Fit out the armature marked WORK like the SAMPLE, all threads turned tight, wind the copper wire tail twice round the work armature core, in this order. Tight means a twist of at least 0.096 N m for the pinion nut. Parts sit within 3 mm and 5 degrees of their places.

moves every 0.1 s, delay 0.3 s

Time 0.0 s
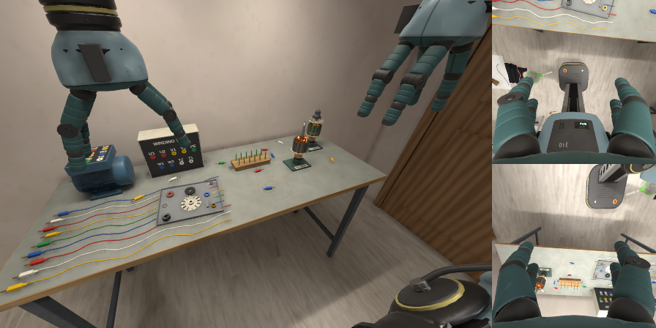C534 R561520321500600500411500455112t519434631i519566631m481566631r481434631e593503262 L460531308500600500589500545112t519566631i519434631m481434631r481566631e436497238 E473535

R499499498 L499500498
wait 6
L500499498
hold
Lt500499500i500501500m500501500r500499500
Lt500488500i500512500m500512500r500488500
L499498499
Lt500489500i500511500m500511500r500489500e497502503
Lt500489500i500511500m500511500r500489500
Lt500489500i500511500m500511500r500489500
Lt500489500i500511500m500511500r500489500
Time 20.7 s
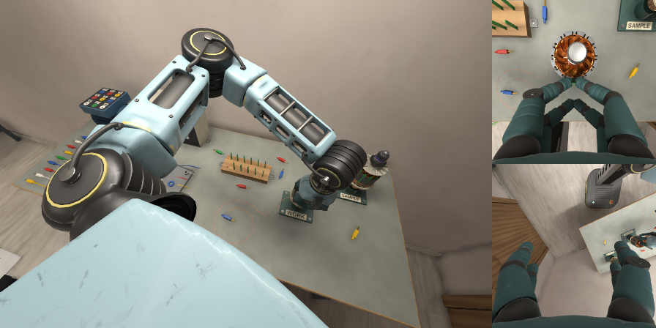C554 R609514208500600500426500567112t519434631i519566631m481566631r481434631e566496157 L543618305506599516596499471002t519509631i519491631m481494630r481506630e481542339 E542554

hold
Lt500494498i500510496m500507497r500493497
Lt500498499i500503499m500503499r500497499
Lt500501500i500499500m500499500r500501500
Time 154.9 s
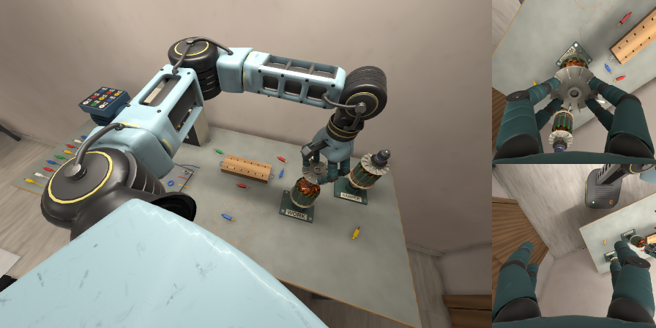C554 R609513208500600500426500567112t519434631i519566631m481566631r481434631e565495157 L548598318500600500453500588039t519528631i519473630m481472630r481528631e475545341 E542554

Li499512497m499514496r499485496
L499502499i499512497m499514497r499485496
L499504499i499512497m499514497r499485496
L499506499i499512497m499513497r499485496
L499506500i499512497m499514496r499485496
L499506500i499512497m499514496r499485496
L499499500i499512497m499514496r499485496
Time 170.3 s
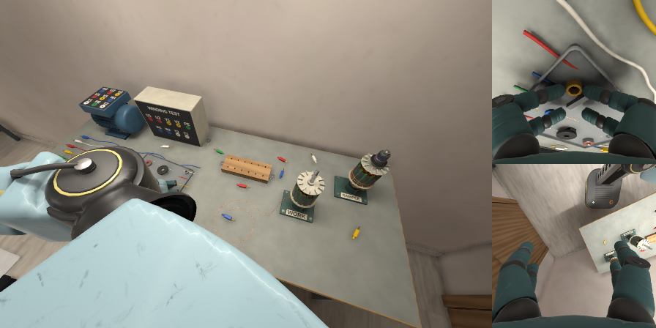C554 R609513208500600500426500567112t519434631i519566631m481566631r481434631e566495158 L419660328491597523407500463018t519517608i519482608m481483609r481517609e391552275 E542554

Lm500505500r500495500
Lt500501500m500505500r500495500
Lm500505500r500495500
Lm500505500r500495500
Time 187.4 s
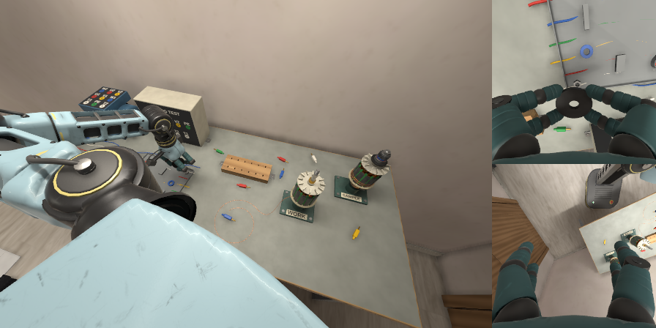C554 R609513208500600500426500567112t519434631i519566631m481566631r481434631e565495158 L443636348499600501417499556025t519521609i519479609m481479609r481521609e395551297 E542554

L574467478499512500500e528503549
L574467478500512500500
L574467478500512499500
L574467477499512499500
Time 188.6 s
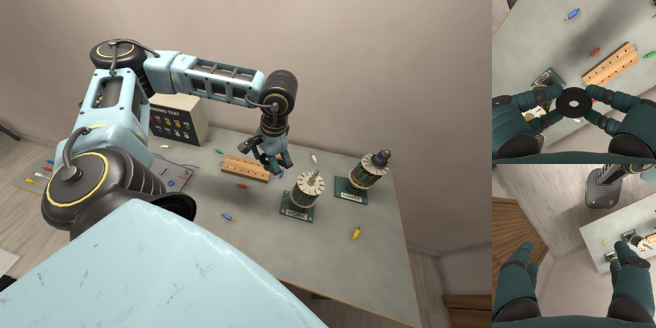C554 R609513208500600500426500567112t519434631i519566631m481566631r481434631e565495157 L521602326499600501450499586025t519521609i519479609m481479609r481521609e447544342 E542554

L545502485500507498500
L533506489500505498500
L519507494
L509506497500502499500t500497498m500507496
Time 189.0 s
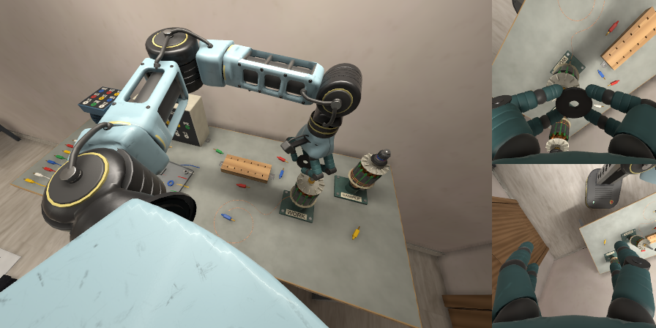C554 R609513208500600500426500567112t519434631i519566631m481566631r481434631e564495158 L542599319499600500460499592025t519521609i519479609m481479609r481521609e470542342 E542554

hold
hold
L499500500
hold
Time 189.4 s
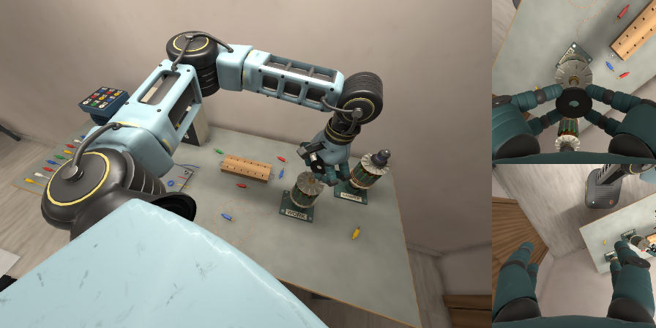C554 R609513208500600500426500567112t519434631i519566631m481566631r481434631e565495157 L548601318499600500463500593026t519521609i519479609m481479609r481521609e475543341 E542554

hold
hold
hold
L498500500
L497500500
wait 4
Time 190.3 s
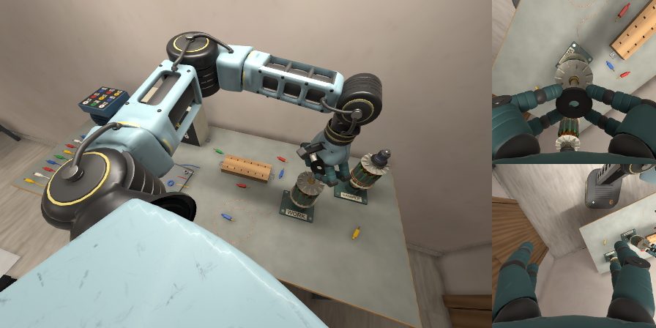C554 R609513208500600500426500567112t519434631i519566631m481566631r481434631e565495157 L548601318500600500463500593026t519521609i519479609m481479609r481521609e475543341 E542554

L499502499
L499504499
L499506499
L499506499
L499506500
L498506500
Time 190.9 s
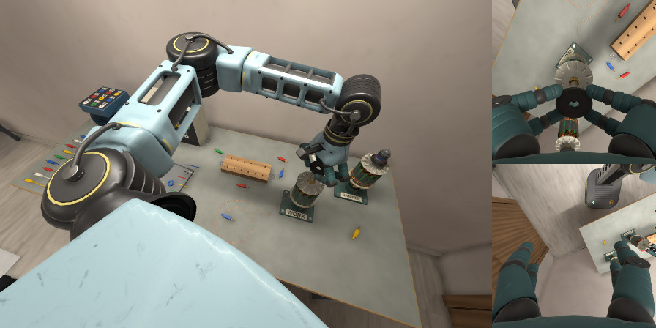C554 R609513208500600500426500567112t519434631i519566631m481566631r481434631e565495157 L547602318500600500463500593026t519521609i519479609m481479609r481521609e475543341 E542554

L498507500
L498507499
L499507499
L499506499
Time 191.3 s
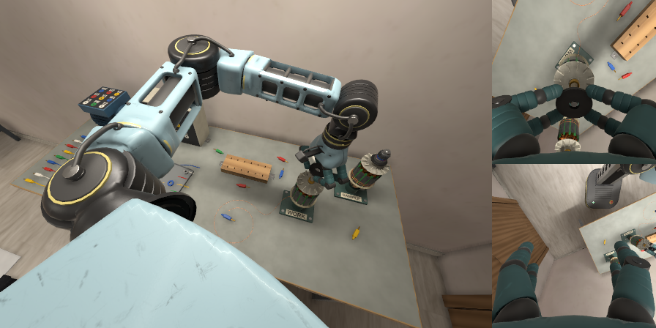C554 R609513208500600500426500567112t519434631i519566631m481566631r481434631e565495157 L548604318500600500463500593026t519521609i519479609m481479609r481521609e475544341 E542554

L499506500
L499506500
L499506500
L499507500
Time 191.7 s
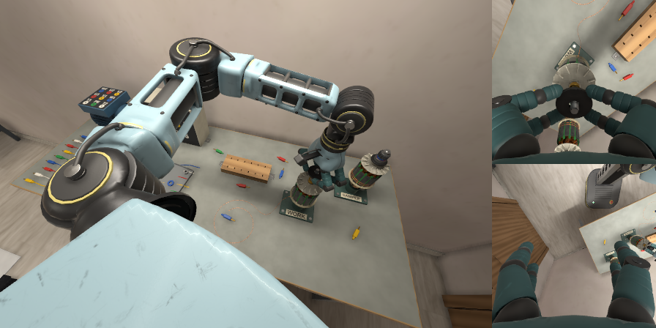C554 R609513208500600500426500567112t519434631i519566631m481566631r481434631e565495157 L547607318500600500463500593026t519521609i519479609m481479609r481521609e475546341 E542554

L498507500
L498507500
L499506499i500507496
L499506499
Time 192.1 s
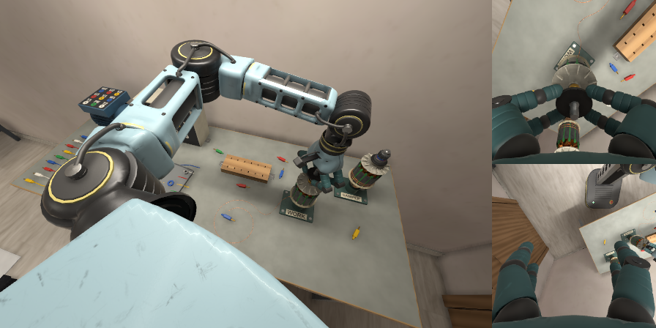C554 R609513208500600500426500567112t519434631i519566631m481566631r481434631e565495157 L548609318500600500463500593026t519521609i519479609m481479609r481521609e475547341 E542554

L499506499
L499506500
L499506500
L499506500
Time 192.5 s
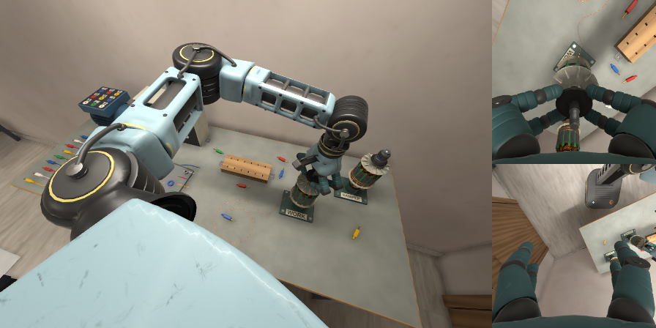C554 R609513208500600500426500567112t519434631i519566631m481566631r481434631e565495157 L547612318500600500463500593025t519521609i519480609m481479609r481521609e475548341 E542554

hold
hold
hold
L498500500
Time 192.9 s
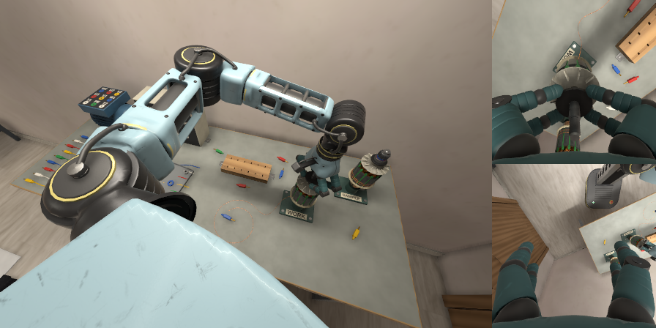C554 R609513208500600500426500567112t519434631i519566631m481566631r481434631e565495157 L548614318500600500463500593025t519521609i519480608m481479609r481521609e476549341 E542554

hold
Lt500498499i500505497m500505497r500495497
Lt500499500i500502499m500502499r500498499
Lt500501500i500499500m500499500r500501500
Lt500503500i500497500m500497500r500503500
Li500497500
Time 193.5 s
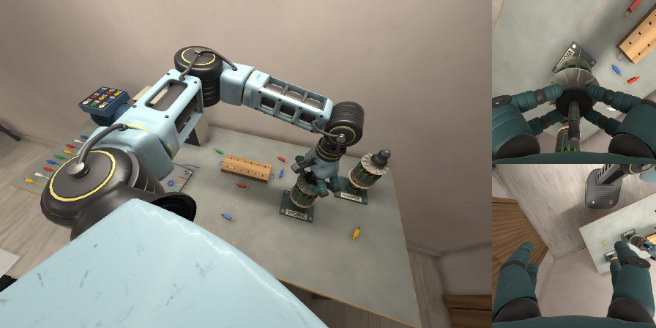C554 R609513208500600500426500567112t519434631i519566631m481566631r481434631e565495157 L547615318500600500463500593026t519521609i519480608m481479609r481521609e475549341 E542554

Lm500498500
hold
L499499499
hold
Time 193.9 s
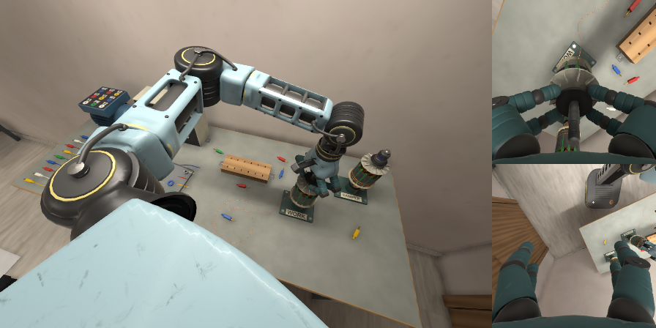C554 R609513208500600500426500567112t519434631i519566631m481566631r481434631e565495157 L547615318500600500463500593032t519524609i519476609m481476609r481524609e475549341 E542554

L499498500
L499497500
L499492500
L499485500i500499501e499490500
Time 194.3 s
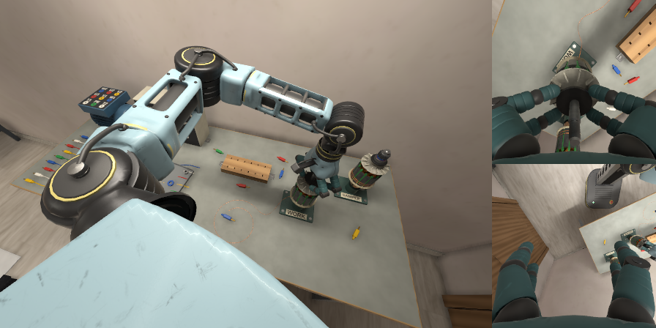C554 R609513208500600500426500567112t519434631i519566631m481566631r481434631e565495157 L547614318500600500463500593033t519524609i519476609m481476609r481524609e475549341 E542554

L498475500m500499501
L497468500
L492464501500502500500
L485465503500504500500t500502502i500498502m500498502r500503502
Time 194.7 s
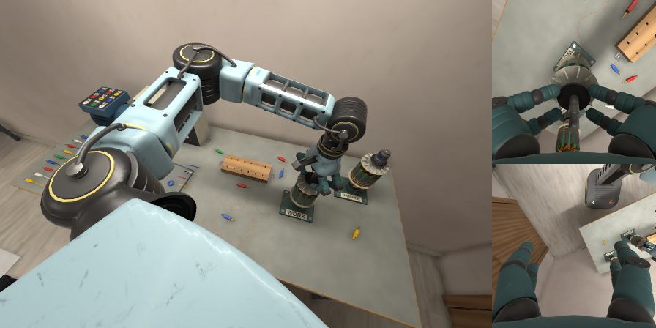C554 R609513208500600500426500567112t519434631i519566631m481566631r481434631e565495157 L547610318500600500463500593033t519524609i519475609m481476609r481524609e475546341 E542554

L473474507500507500500
L461486511500510500500t500502502r500502502
L447500515500513500500
L436512518500516501500
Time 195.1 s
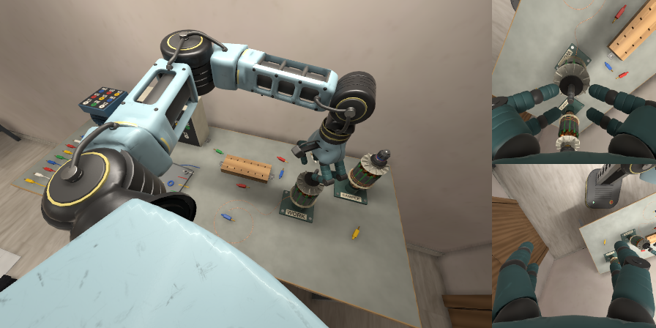C554 R609513208500600500426500567112t519434631i519566631m481566631r481434631e565495157 L543598319500600500467500594036t519526610i519474611m481474611r481526610e470542342 E542554

L428521520500518501500
L425525521500519501500
L424527521500519501500
L424527521500520501500
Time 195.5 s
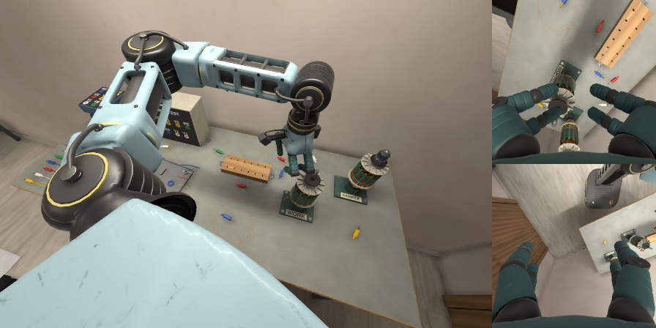C554 R609513208500600500426500567112t519434631i519566631m481566631r481434631e565495157 L523601325501600501485500599037t519527611i519473611m481473611r481527611e448544342 E542554

L424527520500520501500
L424527520500520501500
L424528521500519501500
L424528521501519501500e451504441
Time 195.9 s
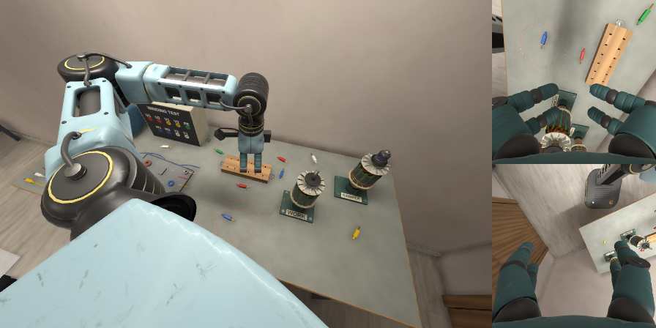C554 R609513208500600500426500567112t519434631i519566631m481566631r481434631e565495157 L497610333501600500509500600037t519527611i519473611m481473611r481527611e420550331 E542554

L424527521501519501500e461504442
L424527521501520501500e469502446
L424527521501520501500e477498452
L423528520501520502500e484496460
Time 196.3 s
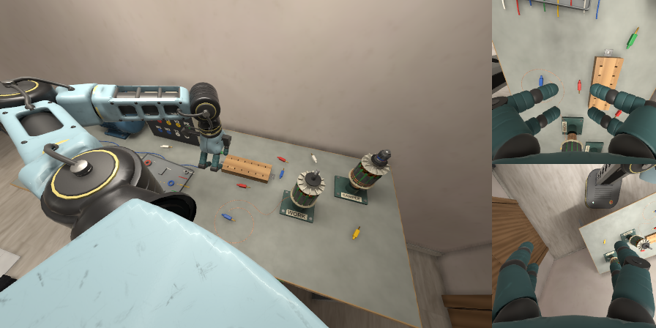C554 R609512208500600500426500567112t519434631i519566631m481566631r481434631e566495158 L474618339502600500529500596037t519527611i519473611m481473611r481527611e404551316 E542554

L423527520501519501500e489496468
L423527521500519501500e493497476
L423527521501520501500e496497486
L423527521501520501500e497499492
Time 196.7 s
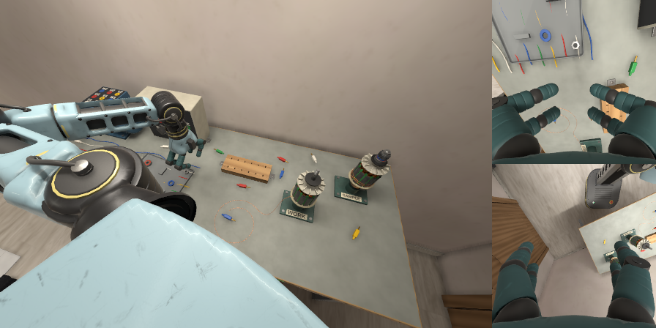C554 R609513208500600500426500567112t519434631i519566631m481566631r481434631e566495158 L447628347501600500551500586037t519527611i519473611m481473611r481527611e395551298 E542554

Re500500501 L425527521501519501500e500503499
L429527520501518501500e502507505
L438528517501516502500e504509512
L449529514501513502500e505509515
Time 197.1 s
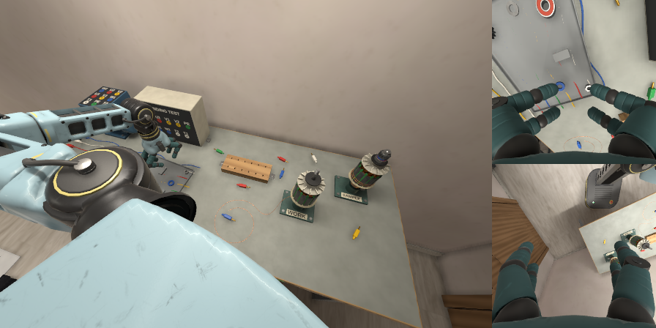C554 R609512208500600500426500567112t519434631i519566631m481566631r481434631e566495158 L418638356502600499572499569037t519527611i519473611m481473611r481527611e393550292 E542554

L463527510501509502500
L475523506501506502500
L486516503501504501500
L494511501
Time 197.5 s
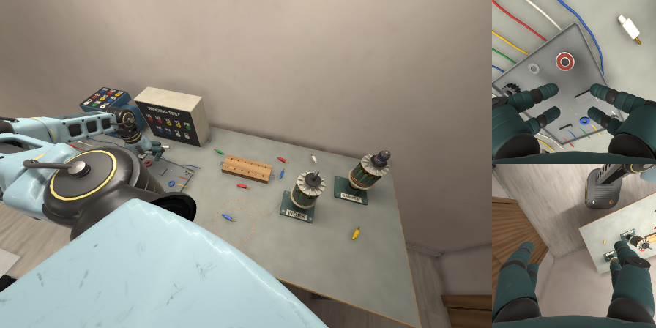C554 R609513208500600500426500567112t519434631i519566631m481566631r481434631e566495157 L400648361501600499582500557037t519527611i519473611m481473611r481527611e394553295 E542554

L498506500
hold
hold
hold
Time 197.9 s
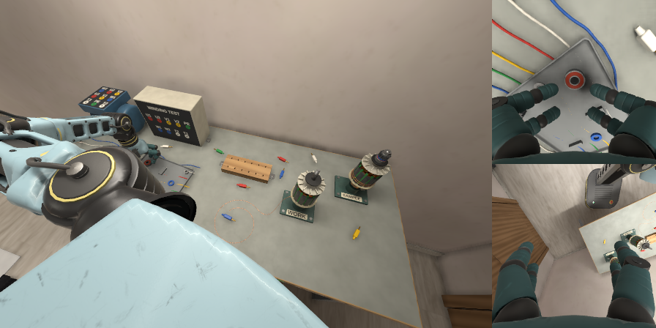C554 R609512208500600500426500567112t519434631i519566631m481566631r481434631e566495158 L395654362501600499585500553037t519527611i519473611m481473611r481527611e396555299 E542554

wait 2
L501499499
L502499498
hold
L501500499
hold
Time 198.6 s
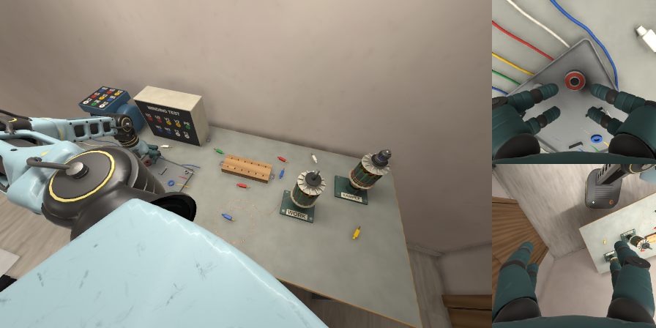C554 R609512208500600500426500567112t519434631i519566631m481566631r481434631e566495158 L396654362500600500585500553037t519527611i519473611m481473611r481527611e396555299 E542554

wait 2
L501504499
L501510500
L500513500
L500514500
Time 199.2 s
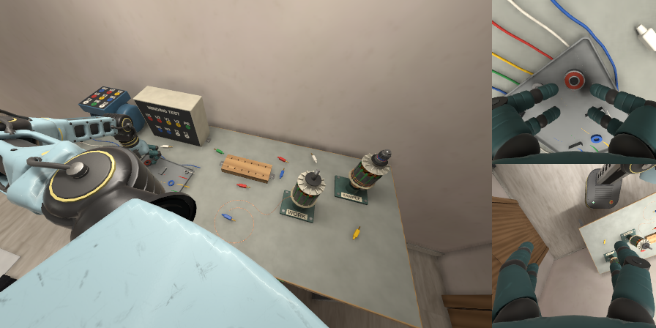C554 R609512208500600500426500567112t519434631i519566631m481566631r481434631e566495158 L396654362500600500585500553037t519527611i519473611m481473611r481527611e396555300 E542554

L500512500
L500509500
hold
L500502499
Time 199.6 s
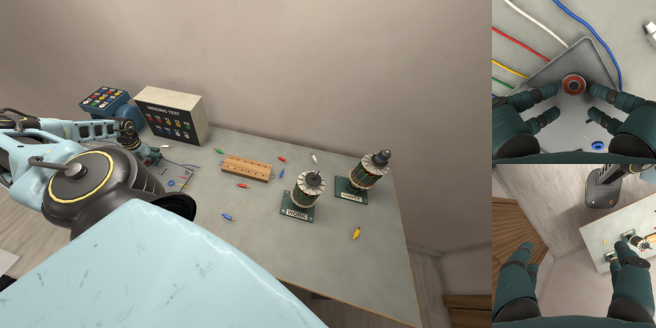C554 R609512208500600500426500567112t519434631i519566631m481566631r481434631e566495158 L396659362501600499585500553037t519527611i519473611m481473611r481527611e397556303 E542554

hold
Lt500496498i500504498m500503498r500496498
Lt500490498i500510498m500510498r500490498
Lt500490498r500490498
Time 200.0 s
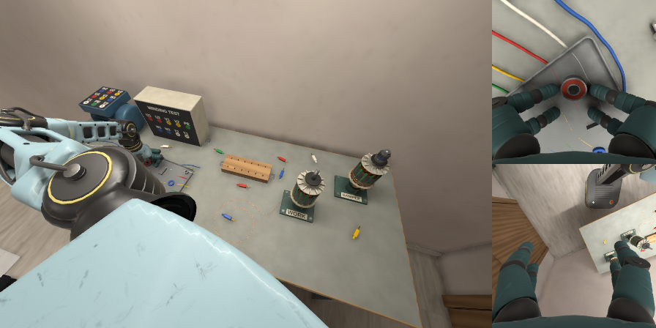C554 R609513208500600500426500567112t519434631i519566631m481566631r481434631e565495158 L395660362500600500585500553037t519527611i519473611m481473611r481527611e397557304 E542554

Lt500497499i500503499m500506499r500494499
Lt500501499i500500499m500505499r500495499
Lt500497498i500503498m500501499r500499499
Lt500495498i500506497m500503498r500497498
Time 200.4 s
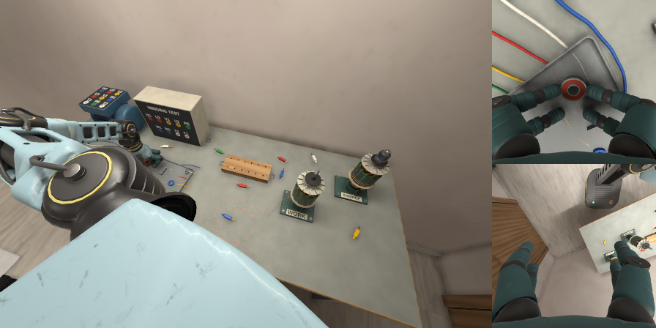C554 R609513208500600500426500567112t519434631i519566631m481566631r481434631e565495158 L395661362500600500585500553027t519520610i519478610m481482609r481518609e397557304 E542554

Lt500494498i500507497m500504497r500496497
Lr500497498
hold
Lm500501500
hold
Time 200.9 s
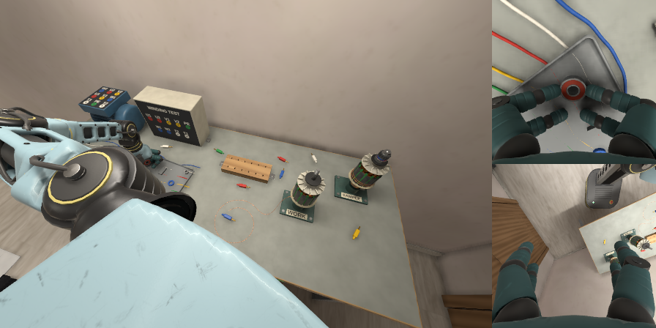C554 R609512208500600500426500567112t519434631i519566631m481566631r481434631e566495158 L396661362500600500585500553026t519520609i519478609m481487606r481513607e398557304 E542554

hold
L501498499
L501495499
L503488499e496499491
L507481498
L517474494
L528470490
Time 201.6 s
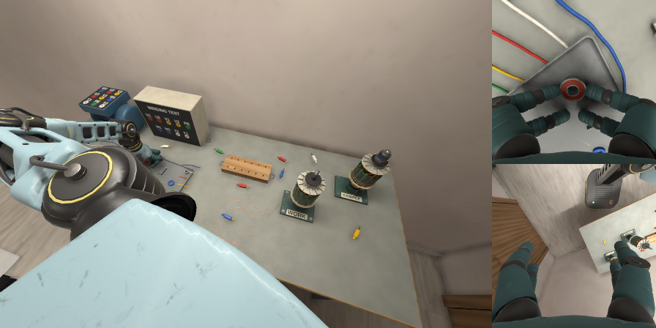C554 R609512208500600500426500567112t519434631i519566631m481566631r481434631e566495158 L396659362500600500585500553026t519520609i519477609m481487606r481513606e397556302 E542554

L542467486e492487480
L554467482e493489481
L565468479e496492488
L572470477e498493495
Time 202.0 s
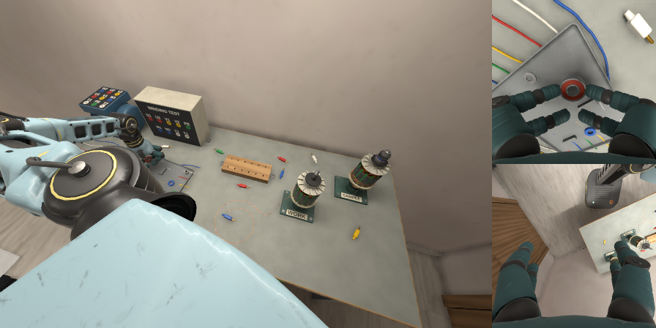C554 R609513208500600500426500567112t519434631i519566631m481566631r481434631e566495158 L403651360500600500585500553026t519520609i519477609m481487606r481513606e395554298 E542554

L576472476e501496504
L577474475e503499511
L577474475e506502519
L577473475e510503528
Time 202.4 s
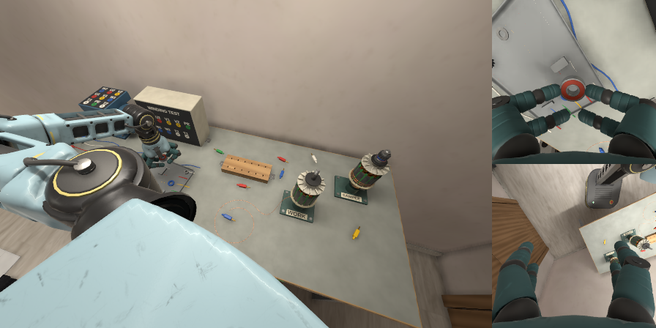C554 R609513208500600500426500567112t519434631i519566631m481566631r481434631e566495158 L429639352500600500585500553026t519520609i519477609m481487606r481513606e393550293 E542554

L577473475e516504537
L577473474e522504545
L577473474e530503552
L577473475
